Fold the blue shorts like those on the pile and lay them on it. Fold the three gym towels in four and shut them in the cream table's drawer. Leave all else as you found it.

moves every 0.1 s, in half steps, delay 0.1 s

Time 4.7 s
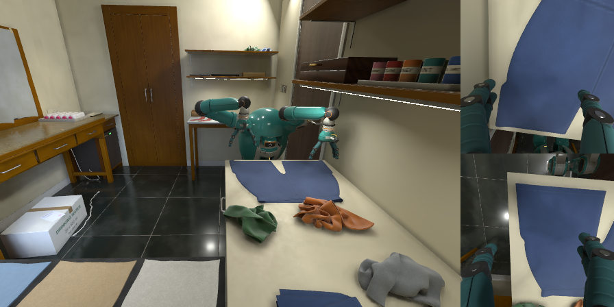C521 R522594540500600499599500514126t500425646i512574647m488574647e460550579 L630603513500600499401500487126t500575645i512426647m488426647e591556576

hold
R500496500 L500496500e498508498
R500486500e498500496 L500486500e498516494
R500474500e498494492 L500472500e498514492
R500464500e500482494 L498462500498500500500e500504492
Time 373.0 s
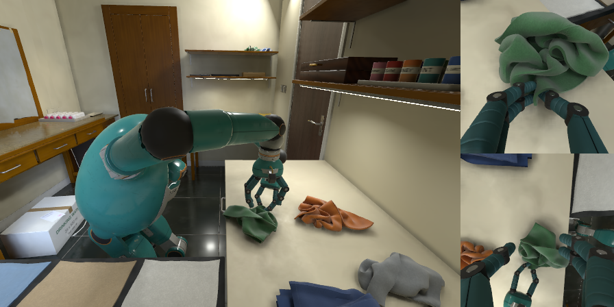C521 R529591389501600500400501498069t500456645i512543647m488542647e473525340 L538628431469577444413500549001t500509646i512491647m488491647e514561522

Lt500497499i500508499m500508499
Li500508499
Lt500486494i500510495m500510495
Lt500475486i500518490m500518490
Lt500466478i500525485m500525485
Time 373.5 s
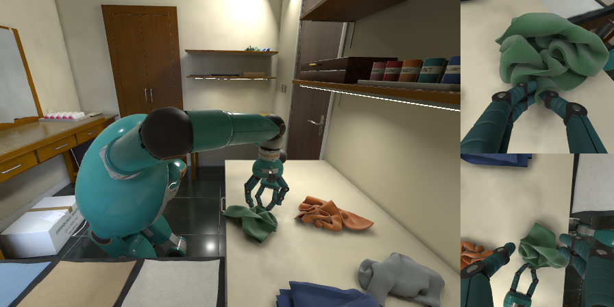C521 R529591389501600500400501498069t500456645i512543647m488542647e473525340 L538628431469577444413500549000t500510647i512494648m488495648e514561522

Lt500469481i500524487m500523487
Lt500475487i500519491m500518491
Lt500481491i500514493m500513494
Lt500482492i500514494m500512495
Lt500482491m500512494
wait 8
L503484508502500498500
L507470517502498496500e497470514
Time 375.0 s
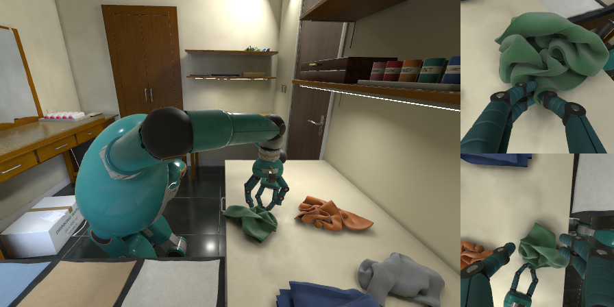C521 R529591389500600500400500498069t500456645i512543647m488542647e473525340 L538628431469577444413500549000t500507647i512493648m488495647e514561522

L508462519502498496500
L508462519504498498500
L508462519504498498500
L508462519504496496500
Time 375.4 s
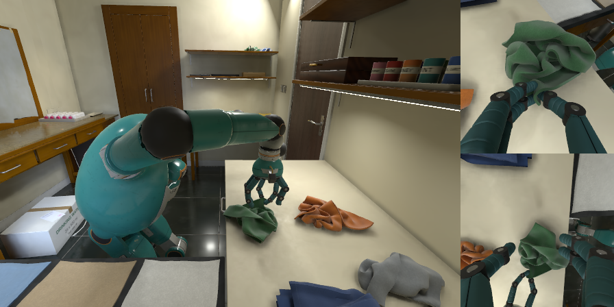C521 R529591389500600500400500498069t500456645i512543647m488542647e473525340 L540620436472579445412501547000t500507647i512493648m488495647e513555525

L506464520504498496500
L508464519504498498500
L508462519504498498500
L508462519504498498500e491470513
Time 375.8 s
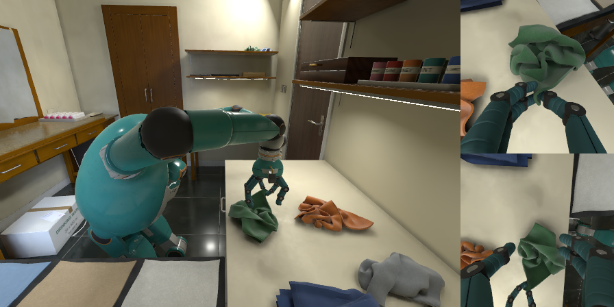C521 R529591389500600500400500498069t500456645i512543647m488542647e473525340 L541612440475581447411502545000t500507647i512493648m488495647e511549529

L504464524504496496500e491468515
L500466528502496496500e488470523
L500466528502496496500
L500468528502496498500
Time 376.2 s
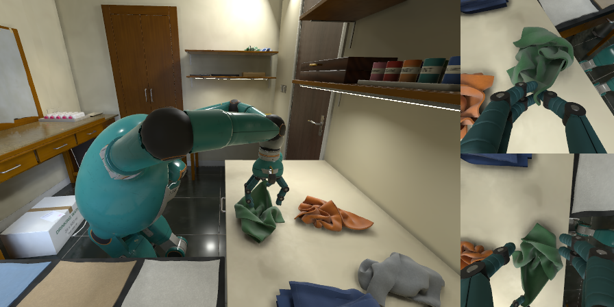C521 R529591389500600500400500498069t500456645i512543647m488542647e473525340 L542605445478583448410504543000t500507647i512493648m488495647e509543533

L500468530502496498500
L500468530504496496500
L500466528504494496500
L500468528502494496500
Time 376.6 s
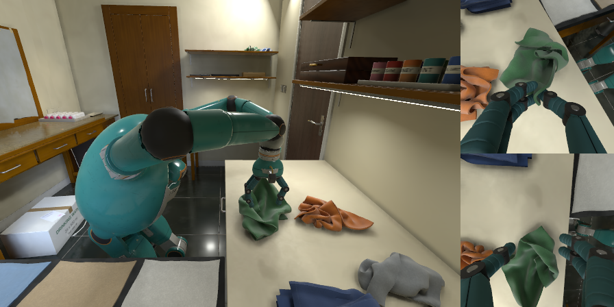C521 R529591389501600500400501498069t500456645i512543647m488542647e473525340 L542598451483584449409506540000t500507647i512493648m488495647e506538539

L502468530502496496500
L500468530502496498500
L500466528504496498500
L500466528504496496500e480476520
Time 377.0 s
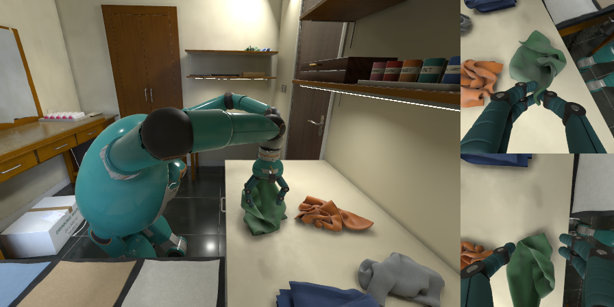C521 R529591389500600500400500498069t500456645i512543647m488542647e473525340 L543590459487585449407508536000t500507647i512493648m488495647e502534544

L500468528502496496500e480478520
L500468530502494496500
L501474532
L501472532502496498500
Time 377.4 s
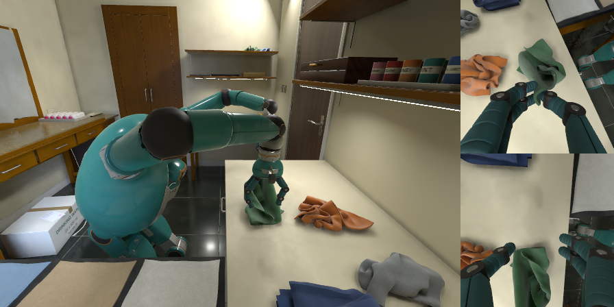C521 R529591389500600500400500498069t500456645i512543647m488542647e473525340 L543583465492587450406510533000t500507647i512493648m488495647e498530549

L499476534502496498500
L497476534502496498500
L499478534502496498500
L499478532
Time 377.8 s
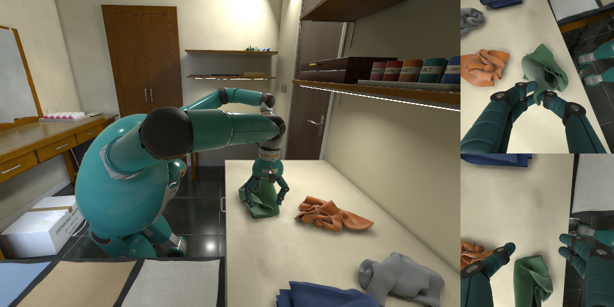C521 R529591389501600500400501498069t500456645i512543647m488542647e473525340 L543578473495587451405512530000t500507647i512493648m488495647e493528554

L499478532502498498500
L499476534502496498500e479490518
L499476534502496498500e479488516
L499478534502496498500
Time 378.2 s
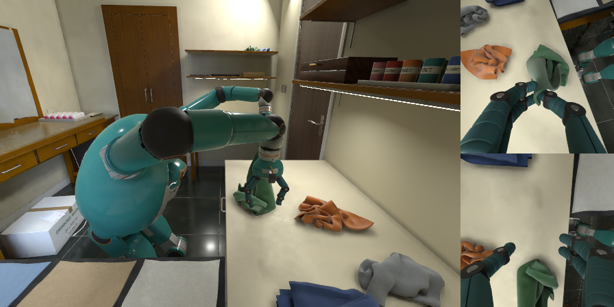C521 R529591389501600500400501498069t500456645i512543647m488542647e473525340 L543573480498588452405513528000t500507647i512493648m488495647e489527558

L499478534502496498500
L499478532
L500486520
hold
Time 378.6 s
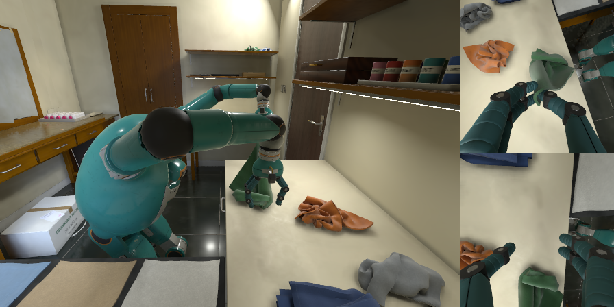C521 R529591389500600500400500498069t500456645i512543647m488542647e473525340 L542568487500588453405514526000t500507647i512493648m488495647e485526562

hold
hold
hold
hold
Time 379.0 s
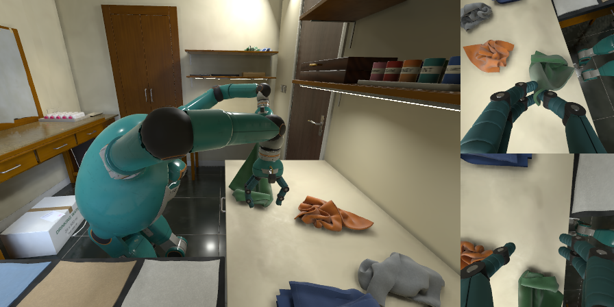C521 R529591389500600500400500498069t500456645i512543647m488542647e473525340 L542568487500588453405514526000t500507647i512493648m488495647e485526562

hold
hold
hold
L500500500500498498500
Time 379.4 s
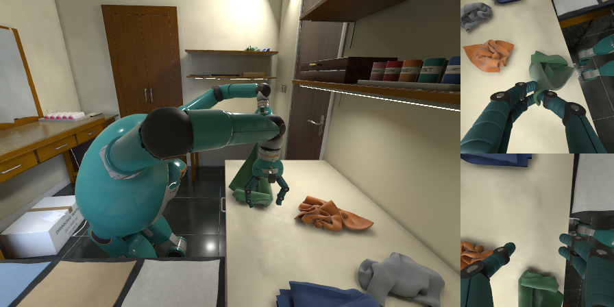C521 R529591389501600500400501498069t500456645i512543647m488542647e473525340 L542568487500588453405514526000t500507647i512493648m488495647e485526562

hold
L500500500500500500500
hold
hold
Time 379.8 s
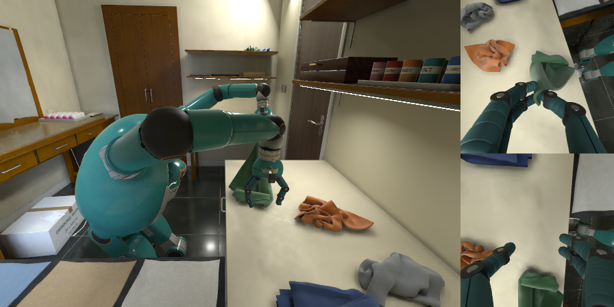C521 R529591389501600500400501498069t500456645i512543647m488542647e473525340 L542568487501588453404515526000t500507647i512493648m488495647e485526562

hold
hold
hold
hold
hold
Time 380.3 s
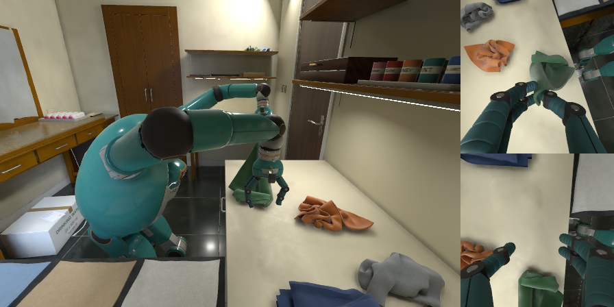C521 R529591389501600500400501498069t500456645i512543647m488542647e473525340 L542568487501588453404514526000t500507647i512493648m488495647e485526562

hold
hold
L500498500
L500488504500498498500
L498476506498498494500
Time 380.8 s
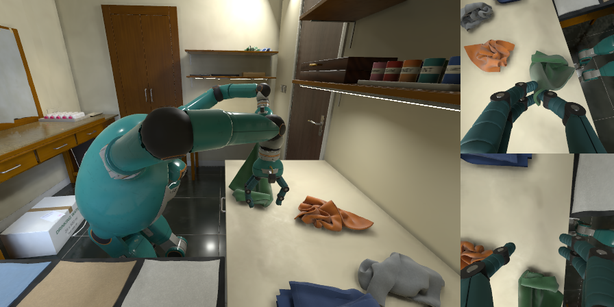C521 R529591389500600500400500498069t500456645i512543647m488542647e473525340 L543568487501588453404515526000t500507647i512493648m488495647e485526562

L498470506495496492500
L498470506495496492500
L498470506498496494500
L501470508498496494500
